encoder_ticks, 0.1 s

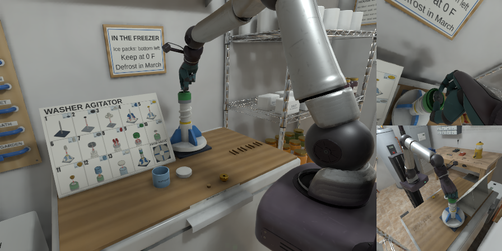R joints 3 25 -8 78 -8 41 26, 659 -105 279, 3 6 -100, 87 -50 0, 17, tips 17 21 107, 18 60 109, 6 45 64, -10 42 57, -22 42 52. Torso joints 681. Base. Camera -32 487 432, 71 -63 -33, -67 -74 -4
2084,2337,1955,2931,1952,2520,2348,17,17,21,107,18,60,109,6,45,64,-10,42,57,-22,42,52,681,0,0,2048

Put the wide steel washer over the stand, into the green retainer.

2083,2338,1954,2941,1951,2510,2351,1,15,24,105,19,55,106,6,45,64,-10,42,57,-21,41,52,681,0,0,2048
